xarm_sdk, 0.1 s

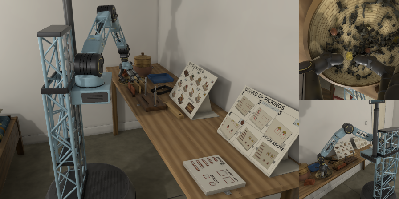R 278 742 790, 8 -7 -99, 79 -61 10, 24, tips 0 -24 158, 30 125 157, 0 23 160, -30 118 162. Base. Camera 249 -1472 1520, 9 92 -38, 100 -10 1
arm.set_servo_cartesian([277.6, 742.0, 789.6, 174.1, 0.5, 52.2])
arm.set_gripper_position(132)
arm.move_thumb(0.0, -24.4, 157.6)
arm.move_index(30.3, 125.0, 156.7)
arm.move_middle(0.0, 22.7, 160.0)
arm.move_ring(-30.3, 118.4, 162.5)
base.move(0.0, 0.0, 0.0)

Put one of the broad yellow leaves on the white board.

arm.set_servo_cartesian([277.9, 741.4, 786.8, 173.8, 0.6, 52.2])
arm.set_gripper_position(145)
arm.move_thumb(0.0, -26.3, 159.4)
arm.move_index(30.3, 125.1, 156.3)
arm.move_middle(0.0, 23.0, 160.2)
arm.move_ring(-30.3, 123.4, 158.0)
